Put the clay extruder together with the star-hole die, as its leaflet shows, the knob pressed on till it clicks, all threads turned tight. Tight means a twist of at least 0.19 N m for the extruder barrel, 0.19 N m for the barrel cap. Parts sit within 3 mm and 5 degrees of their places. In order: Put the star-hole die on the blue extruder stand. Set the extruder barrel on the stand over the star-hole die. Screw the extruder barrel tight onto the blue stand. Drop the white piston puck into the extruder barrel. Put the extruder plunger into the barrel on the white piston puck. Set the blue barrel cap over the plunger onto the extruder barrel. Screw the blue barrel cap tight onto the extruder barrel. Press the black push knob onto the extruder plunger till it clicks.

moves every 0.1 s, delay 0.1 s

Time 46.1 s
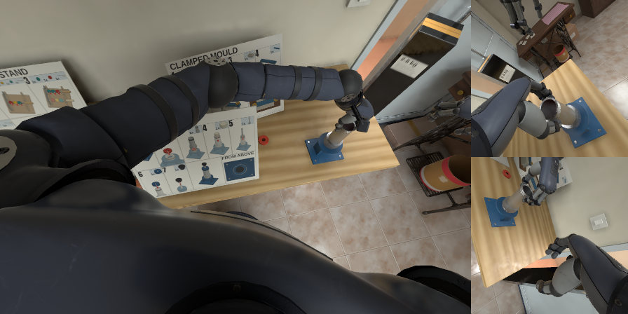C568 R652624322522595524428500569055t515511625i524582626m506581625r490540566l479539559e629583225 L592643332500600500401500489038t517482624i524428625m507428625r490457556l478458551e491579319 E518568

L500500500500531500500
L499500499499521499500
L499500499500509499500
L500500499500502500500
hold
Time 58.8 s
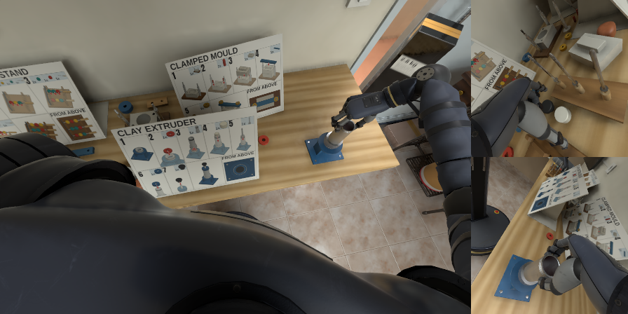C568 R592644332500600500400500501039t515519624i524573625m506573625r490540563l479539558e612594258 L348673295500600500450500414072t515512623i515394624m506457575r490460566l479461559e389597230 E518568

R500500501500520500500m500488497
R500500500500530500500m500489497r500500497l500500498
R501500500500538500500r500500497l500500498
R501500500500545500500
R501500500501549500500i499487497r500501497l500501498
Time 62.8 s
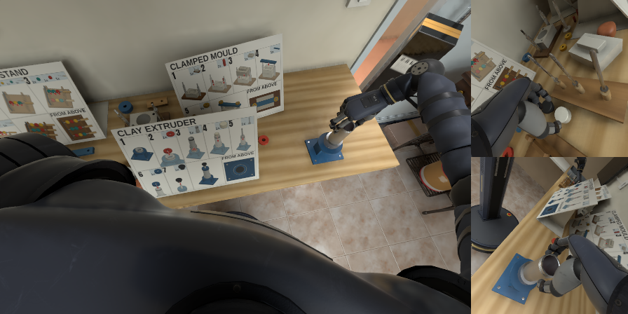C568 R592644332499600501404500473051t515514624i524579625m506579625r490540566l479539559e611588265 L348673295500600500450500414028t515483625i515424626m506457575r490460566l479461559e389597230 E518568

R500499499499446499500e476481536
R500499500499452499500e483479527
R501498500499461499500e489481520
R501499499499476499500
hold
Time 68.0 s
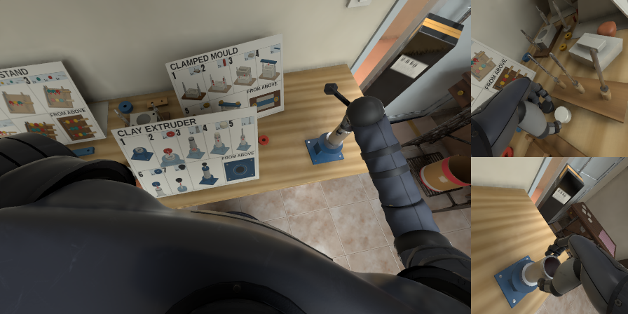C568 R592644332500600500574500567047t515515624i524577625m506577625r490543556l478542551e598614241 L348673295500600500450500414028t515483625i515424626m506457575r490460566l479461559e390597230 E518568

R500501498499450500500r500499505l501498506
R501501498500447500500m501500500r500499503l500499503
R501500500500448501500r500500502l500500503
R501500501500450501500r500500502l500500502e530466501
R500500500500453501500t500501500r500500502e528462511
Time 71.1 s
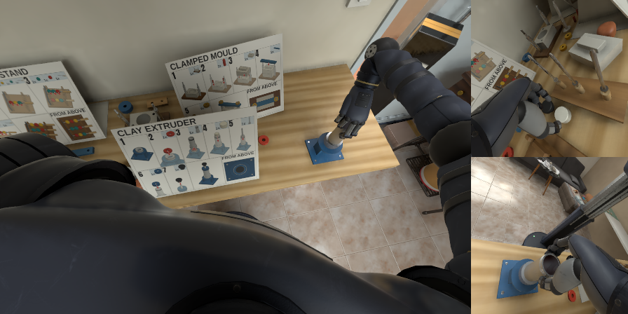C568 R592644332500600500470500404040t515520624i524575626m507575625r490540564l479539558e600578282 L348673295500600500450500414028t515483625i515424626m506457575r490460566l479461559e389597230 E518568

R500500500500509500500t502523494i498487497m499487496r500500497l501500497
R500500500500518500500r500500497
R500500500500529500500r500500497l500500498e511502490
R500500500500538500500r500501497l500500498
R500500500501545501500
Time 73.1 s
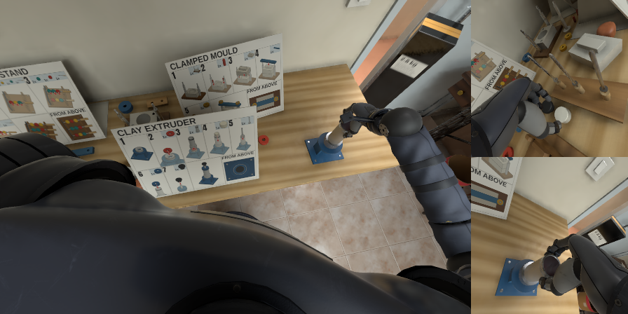C568 R592644332499600500526500596039t513519624i524573625m506573625r490543556l478542551e613604231 L348673296500600501450500414028t515483625i515424626m506457575r490460566l479461559e389597230 E518568

R499501501499553499500
R499500501499546499500t505524494i498490498
R499500501499536499500
R499500501499521499500
hold
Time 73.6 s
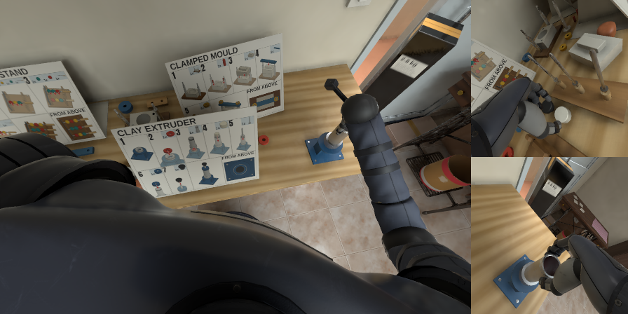C568 R592644332500600501588499547039t514520624i523573625m506573625r490543556l478542551e593616243 L348673295500600500450500414028t515483625i515424626m506457575r490460566l479461559e390597230 E518568

hold
hold
Rt504520496i499491498m500491497
R500500501499498500500t501508499i500497499m500497499
R500500501499492500500t500499500i500501500m500501500
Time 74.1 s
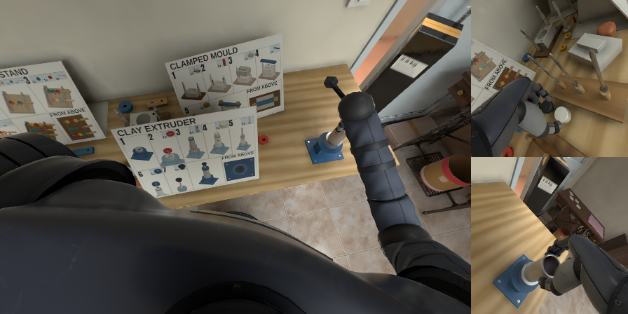C568 R592644332501600501589499545039t514519624i523573625m506573625r490543556l478542551e591617245 L348673295500600501450500414028t515483625i515424626m506457575r490460566l479461559e389597230 E518568

R499500501499485500500t500498500i500502500m500502500
R499501501499474500500t500497500i500503500m500503500e523491485
R500501500499464500500t500497500i500505500m500504500
R501501498499455500500t500496500m500504500r500499502l500499501
R501501498499449501500t500498500r500498506l501498505
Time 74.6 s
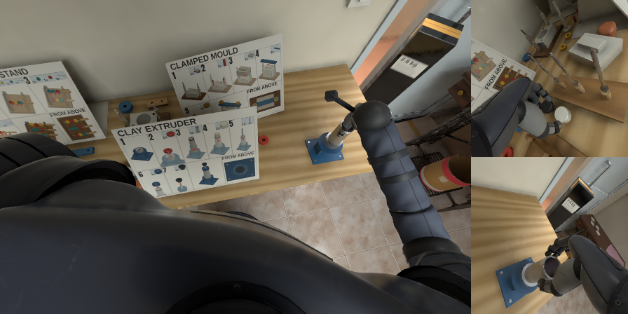C568 R592644332501600500560499580048t514515624i523578625m506577625r490543556l478542551e601613238 L348673295500600500450500414028t515483625i515424626m506457575r490460566l479461559e390597230 E518568

R500501499500447501500m501501500r500498504l500498504
R500501500500448501500t501501500r500498507l501499506
R501500500500450501500e530466503
R501500500500452501500r500499505l501500504e528461513
R501500500500454501500e522462522
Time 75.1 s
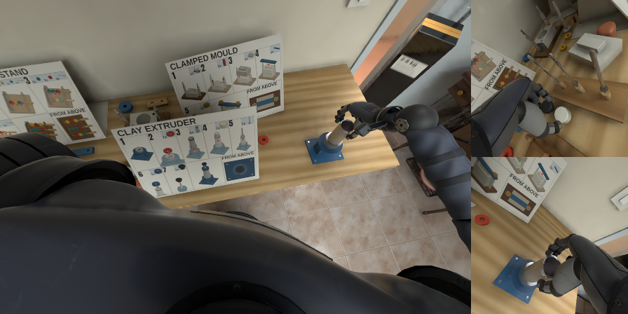C568 R591644332501600500468500595050t515514624i523579625m507579625r490540564l479539558e619597232 L348673295500600501450500414028t515483625i515424626m506457575r490460566l479461559e389597230 E518568

R503500500500455501500
R503500501500454501500
R500500501500450501500
R499499501500447500500
R499499500499446500500e479491551
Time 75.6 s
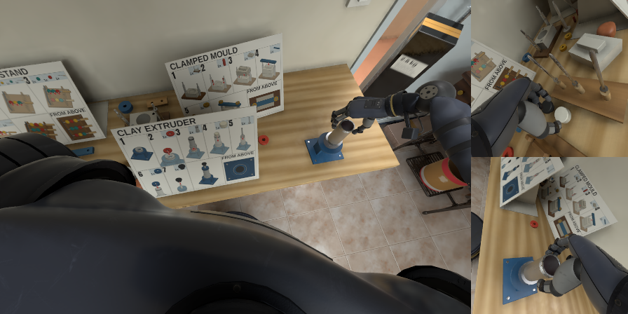C568 R592645332500600501406500533050t515514624i523579625m507579625r490540566l479539559e622587247 L348673295500600501450500414028t515483625i515424626m506457575r490460566l479461559e389597230 E518568

R499499500499446500500
R500499500499446500500
R500500500499445500500
R500499500499445499500
R500498500499449499500
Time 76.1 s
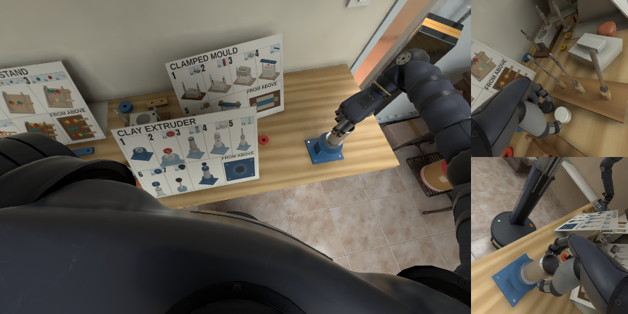C568 R592645332499600501423500436050t515514624i523579625m507579625r490540566l479539559e608582273 L348673295500600500450500414028t515483625i515424626m506457575r490460566l479461559e389597230 E518568

R500498500499457499500e482488521
R500499500499468499500
R501499499499484499500
hold
R501500500
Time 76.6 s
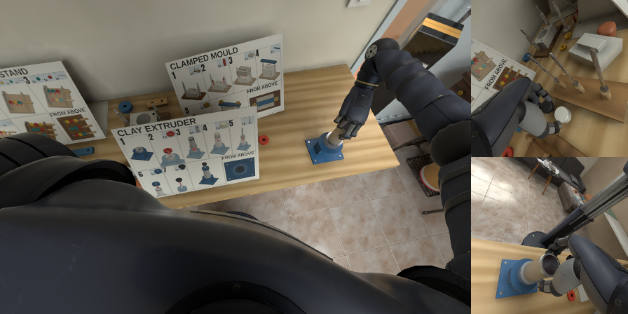C568 R592644332499600500470499404050t515514624i523579625m507579625r490540566l479539559e600578282 L348673295500600500450500414028t515483625i515424626m506457575r490460566l479461559e390597230 E518568

R501500500500500499500
R500500500
R500500500500500500500
hold
hold
Rt500505500i500495500m500495500
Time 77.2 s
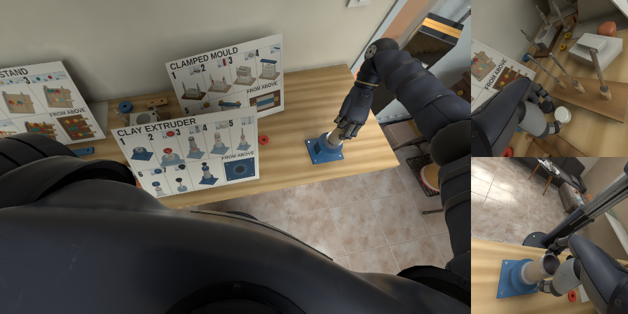C568 R592644332500600500471500404050t515514624i523579625m507579625r490540566l479539559e600578283 L348673295500600500450500414028t515483625i515424626m506457575r490460566l479461559e389597230 E518568

hold
Rt500505500i500495500m500495500
Rt500504500i501500500m500499500
Rt500505499i500497500m500497499
Rt501513498i499493499m499493498r500501498l500500498
Rt501521495i499489498m499489497r500500497
Rt501522495i499488498m499488497l501500497
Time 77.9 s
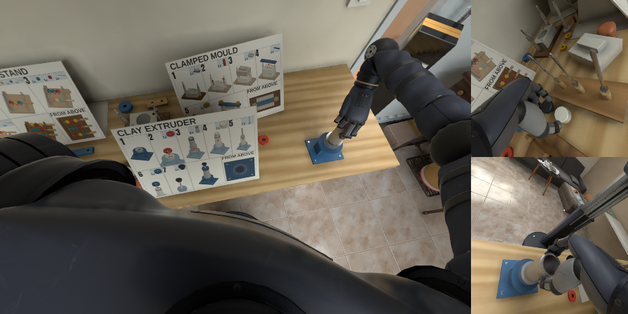C568 R592644332500600500471500404040t515520624i524575626m506575625r490540565l479540558e600578283 L348673295500600500450500414028t515483625i515424626m506457575r490460566l479461559e389597230 E518568

R500500500500503500500t501523494i499487497m500488496r500500497
R500500500500511500500r500500497l501501498
R500500500500521500500l500500498e507500494
R500500500500532500500t503523495i498488498r500500497l500500498
R500500500500540500500
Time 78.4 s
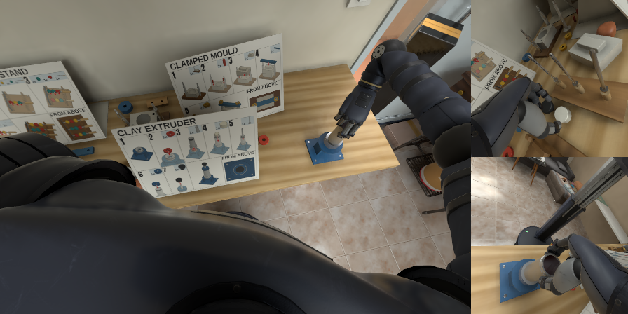C568 R592645332500600499443500418039t514520624i524574625m506574625r490540560l479540555e603578280 L348673295500600500450500414028t515483625i515424626m506457575r490460566l479461559e389597230 E518568

R500500500501547500500t503523494m500488497r500501497l500501498
R500500500501551500500e531511462
R500500500500552501500
R500500500500553501500r500501498l500501498
R500500500500553500500
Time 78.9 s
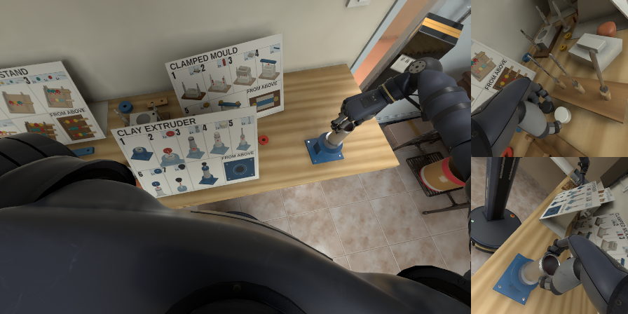C568 R592645332500600500401500489039t515520624i524574625m507573625r490541558l478541553e614583265 L348673296500600501450500414028t515483625i515424626m506457575r490460566l479461559e389597230 E518568

R499500500501552500500e523502452
R499500500501550500500r500502499
R499500500500547500500
R499501500500544500500e507503472
R499500500501543501500e497516475
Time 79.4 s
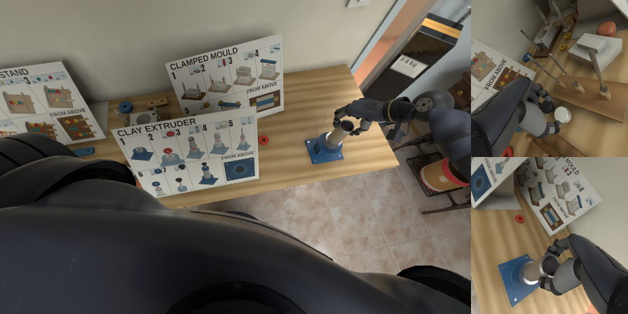C568 R592645332501600499433501574039t515520624i524573625m507573625r490543556l478542551e625585241 L348673295500600501450500414028t515483625i515424626m506457575r490460566l479461559e389597230 E518568

R498500501501543500500e485533478
R498500501500546500500e474542485
R499500501500549500500
R500501501500552499500t506524494
R499500501499553499500
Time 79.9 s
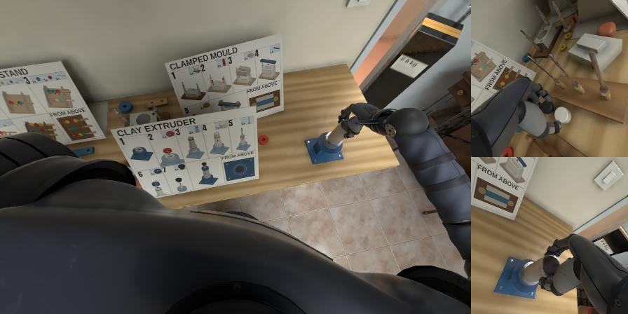C568 R592645332499600501513500599039t513519624i524573625m507573625r490543556l478542551e617600231 L348673295500600501450500414028t515483625i515424626m506457575r490460566l479461559e389597230 E518568

R499500501499554499500
R499500501499551499500
R499500501499543499500
R499500501499532499500
R499500501499517499500
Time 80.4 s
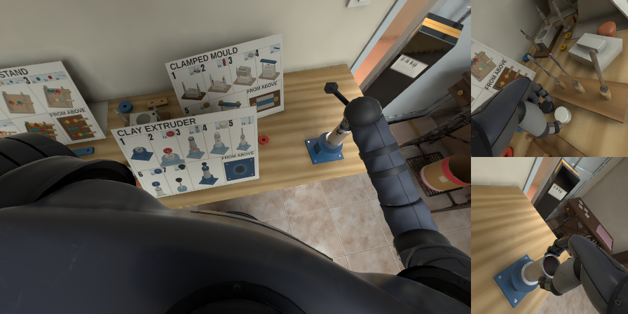C568 R592645332500600501585500552039t515519624i524573625m506573625r490543556l478542551e597614242 L348673295500600501450500414028t515483625i515424626m506457575r490460566l479461559e389597230 E518568

hold
R499500501499501500500
hold
Rt503516497i499493499m500493498
R499500501499499500500t501504500i500498500m500498500
R499500501499496500500t500499500i500501500m500501500
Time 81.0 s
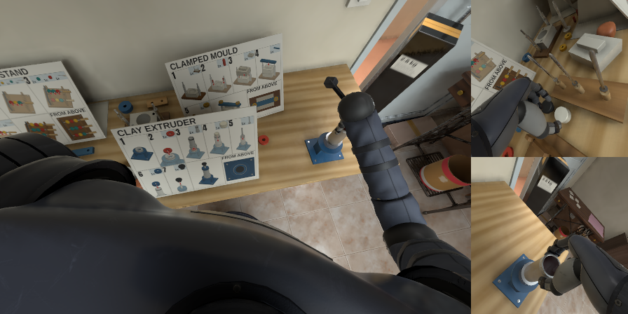C568 R592645332500600501590499544039t515519624i524573625m506573625r490543556l478542551e593615245 L348673295500600501450500414028t515483625i515424626m506457575r490460566l479461559e389597230 E518568

R499500501499490500500t500498500i500502500m500502500
R499501501499483500500t500497500i500504500m500504500
R500501500499473500500t500496500i500505500m500505500r500499501l500500501
R500500499500463500500r500498504l500499504
R501500499500454500500t501499500l500499503e539477475
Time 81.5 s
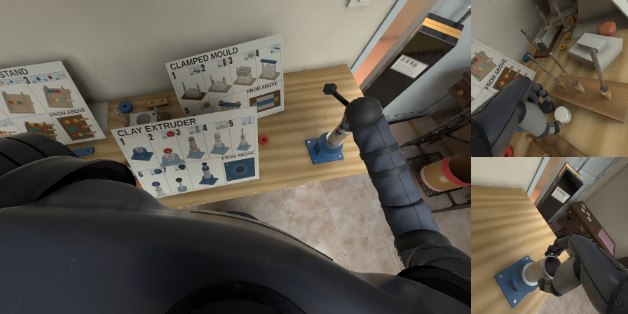C568 R592645332501600500575499566047t514515625i524577626m506577626r490543556l478542551e599613240 L348673295500600500450500414028t515483625i515424626m506457575r490460566l479461559e390597230 E518568

R501501499499448501500r500499507l501498505
R501501499499447501500r500499505l500500503
R501500500500449501500r500500504l500500503
R500500501501452501500r500500502l500500502
R500499501501455501500r500500502l501499503e519472511
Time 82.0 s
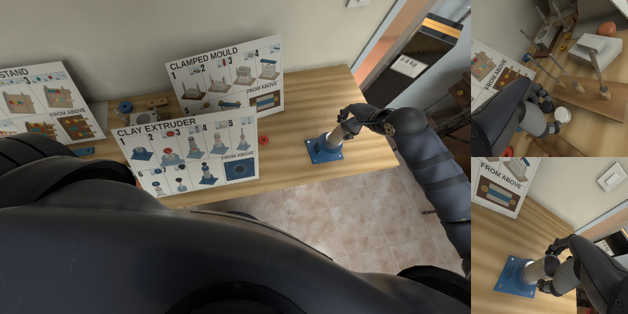C568 R592645332501600499491501600051t515514625i524579626m506580626r490540564l478540557e618599232 L348673295500600501450500414028t515483625i515424626m506457575r490460566l479461559e389597230 E518568

R501500500500457501500l501500501e516471520
R503500500500456500500l501500501
R502500500500454501500l500500501
R500500501499450501500l500499501
R499499501499447500500
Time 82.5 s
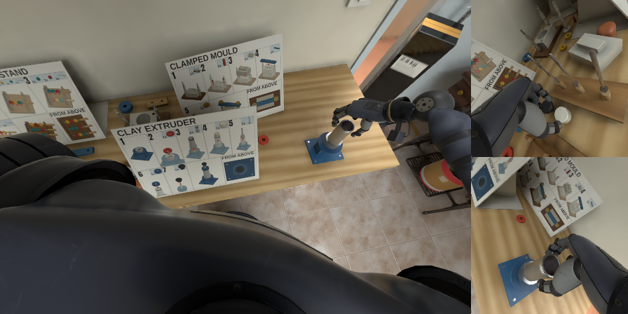C568 R592645332500600500419500559051t515514625i524579626m506580626r490540566l479540559e623588242 L348673296500600501450500414028t515483625i515424626m506457575r490460566l479461559e389597230 E518568

R499499501500446500500
R499500500500446500500
R499500500499446500500e472484551
R500499500498446499500
R501498500499446499500
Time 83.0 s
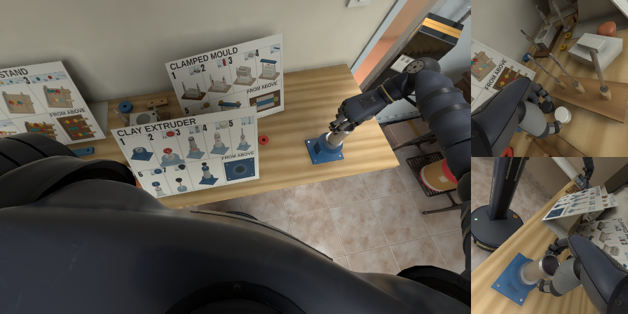C568 R592645332499600501407500463051t515514625i524579626m506580626r490540566l479539560e611584268 L348673295500600500450500414028t515483625i515424626m506457575r490460566l479461559e389597230 E518568

R500499499499448499500
R500499500499456499500
R501499500499468499500e489490514
R501499499499484499500
hold
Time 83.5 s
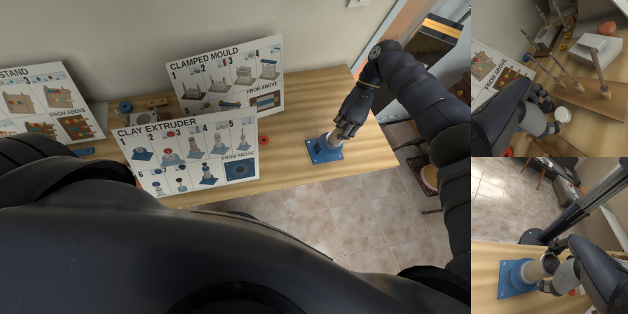C568 R592645332499600500467500406051t515514625i524579626m506580626r490540566l479539560e600578282 L348673295500600500450500414028t515483625i515424626m506457575r490460566l479461559e390597230 E518568

hold
hold
Rt500505500i500495500m500494500
hold
Rt500505500i500494500m500494500
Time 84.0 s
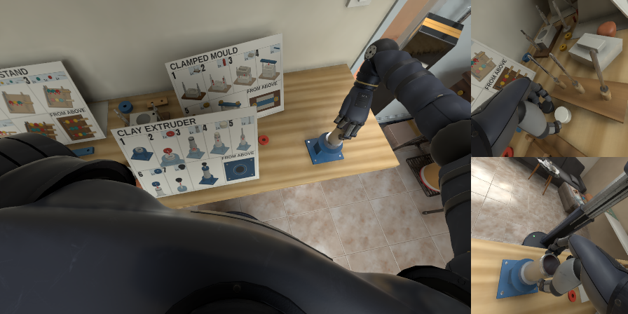C568 R592645332500600500470500404046t515516625i524577626m506577626r490540566l479539560e600577283 L348673295500600500450500414028t515483625i515424626m506457575r490460566l479461559e389597230 E518568

Rt500504500i500499500m500494500
Rt500501500i500498500m500498499
Rt500510498i499494499m500494498r500500499l500500498
Rt501519496i499489498m500490496r500500497l501500497
Rt502523494i499488497m500488496
R500500500500502500500r500500497l501501497
R500500500500511500500t502523494i498487497m499487496r500500497
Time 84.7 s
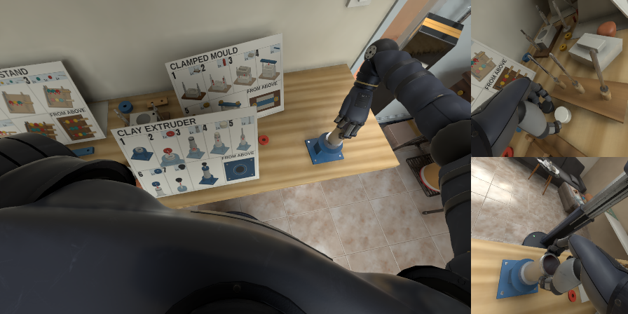C568 R592645332500600500470500405039t515520624i524574625m506574625r491540563l479539557e600577283 L348673295500600500450500414028t515483625i515424626m506457575r490460566l479461559e389597230 E518568

R501500500500522500500l500500498
R500500500500532500500r500500497l500500498
R500500500500539500500
R500500500501544500500r499500497l500501498e525508474
R500500500501546500500
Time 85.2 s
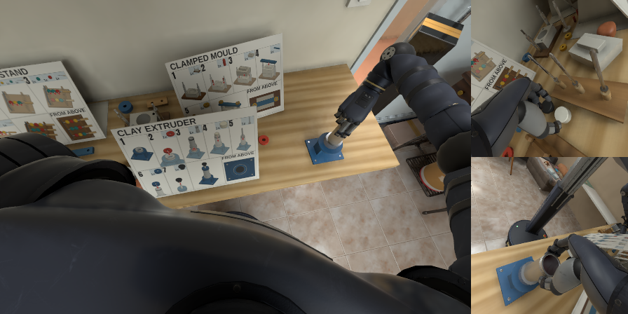C568 R592645332500600499431500428039t515520624i524574625m505573625r491540559l479540554e605580277 L348673295500600500450500414028t515483625i515424626m506457575r490460566l479461559e389597230 E518568

R500500500500547500500
R500500500500548501500r500501499l500501498
R500500500501548501500
R500500500500547500500e522504456
R500500500500547500500r500501499
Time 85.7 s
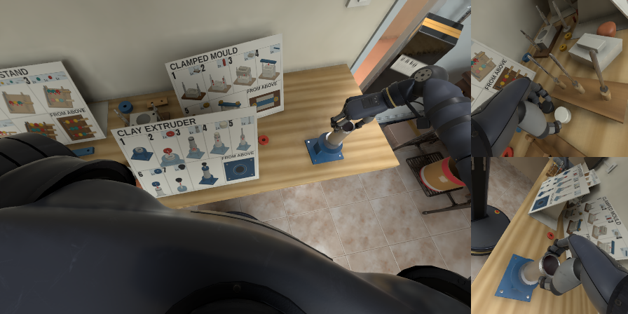C568 R592645332500600500400500510039t515520624i524574625m505573625r490541557l478541551e618586256 L348673295500600500450500414028t515483625i515424626m506457575r490460566l479461559e389597230 E518568

R499500500500547500500
R499500500501546500500
R499500500501543501500i499488498r500502499e506504473
R499500500501538501500
R499500501500532500500
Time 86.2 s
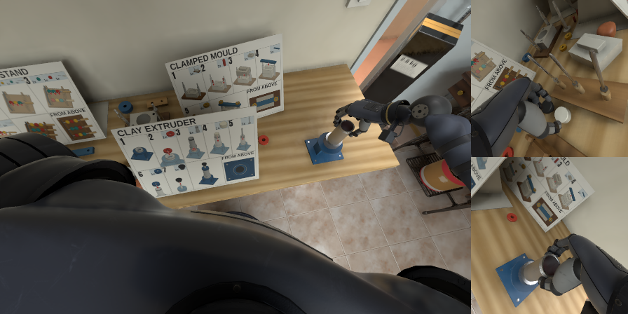C568 R592645332500600500443500582039t515519624i524573625m505573625r490542556l478541551e626586237 L348673296500600501450500414028t515483625i515424626m506457575r490460566l479461559e389597230 E518568

R499499501500520500500
hold
hold
hold
R499500501500509500500t504529492i498487497m501487496
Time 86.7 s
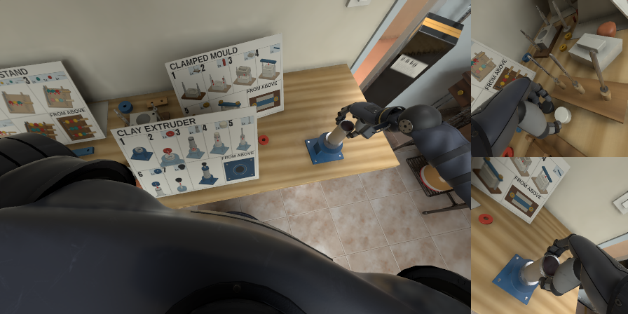C568 R592645332500600501471499596039t514519624i524573625m505572625r490543556l478541551e625588234 L348673295500600500450500414028t515483625i515424626m506457575r490460566l479461559e389597230 E518568

R499500501500518500500i498486497
R499500500500521500500t505530492m500486496
R499500501499521500500
R499500501499521500500
R499500500500521499500
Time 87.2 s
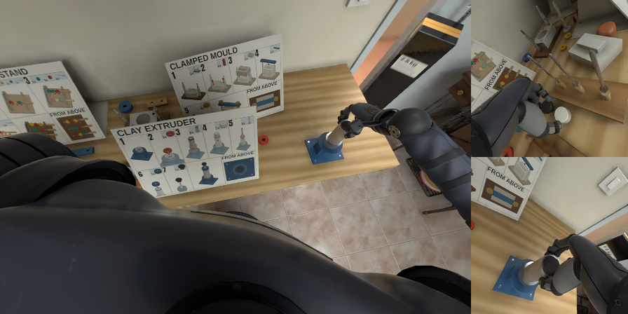C568 R592645332500600500499500600038t514519624i524572625m506572625r490543556l478541551e623592233 L348673295500600500450500414028t515483625i515424626m506457575r490460566l479461559e389597230 E518568

R499500500500522499500
R499500501499522500500
R499500501499522500500
R500500501500522499500t509530492m500486495
R500500500500522499500
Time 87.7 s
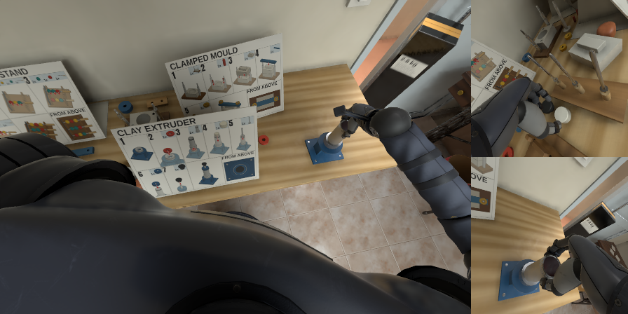C568 R592645332500600500538500592038t510519624i524572625m506573626r490543556l478541551e617599235 L348673295500600501450500414028t515483625i515424626m506457575r490460566l479461559e389597230 E518568

R500500500499522500500
R500500501499522500500t513530492m499485495
R500500500499522500500
R500500500499523500500
R500500501499522499500t516530492
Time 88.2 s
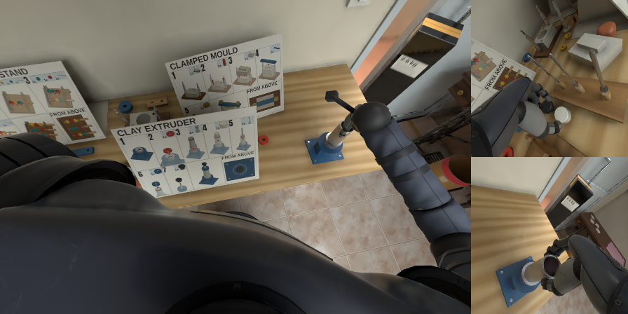C568 R592645332500600501571500571038t508520624i525572625m506573626r490543556l478541551e609606240 L348673295500600501450500414028t515483625i515424626m506457575r490460566l479461559e389597230 E518568

R500500500499514499500t517530491
hold
hold
R501500499t518530491m499483494
Rt513523495i497490498m499487496 L500501500
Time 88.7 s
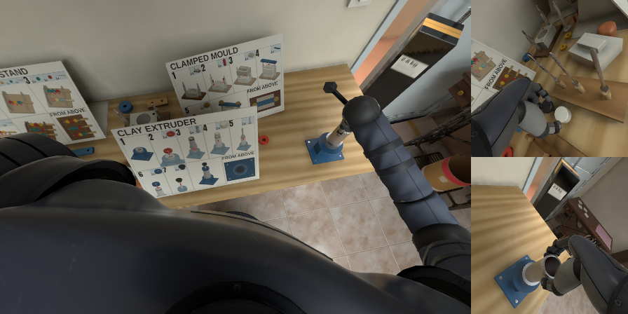C568 R592645332500600501583499556038t509520624i525571625m507574626r490543556l478541551e604608244 L348673295500600500450500414028t515483625i515424626m506457575r490460566l479461559e390597230 E518568

Rt505508499i499497499m499496499 L500508499
Rt500499500i500501500m500501500 L500515498
R501499499t500498500i500502500m500502500 L500517499
R501497499t500497500i500503500m500503500 L500516500
R501486500500500500500t500496500i500504500m500504500 L500514500
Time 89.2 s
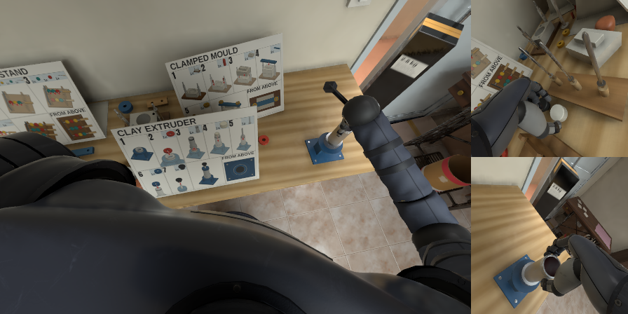C568 R592645332500600500583500556042t509518624i525573626m507576626r490543556l478541551e604608244 L348678295500600500450501414028t515483625i515424626m506457575r490460566l479461559e390599233 E518568

R503474500501496499500t503489500i499512500m500511500r500498504l500500503 L500511499
R510471497505486498500t504490500i499512500m500510499r500499503l500499503 L500505500
R519475495508475496500t505493500r500498507l501498506 L500501500
R529482493508470494500r500499504l500499504e541470458
R536488492508469492500t502500500m499500500r500500504l500500503
